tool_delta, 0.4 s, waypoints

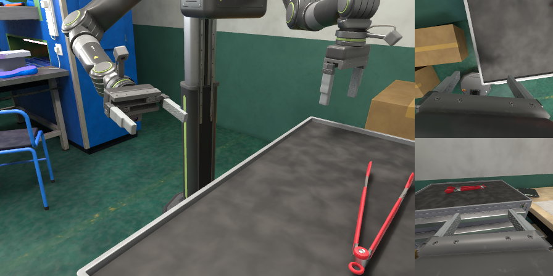R -93 211 546, 66 21 -72, -72 -6 -69, 110. L 327 201 710, 0 100 0, -81 0 -59, 110. Camera 394, 1 41 91, 100 -2 0

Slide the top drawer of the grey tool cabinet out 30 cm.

R443469527503510590500 L500501500500500500500
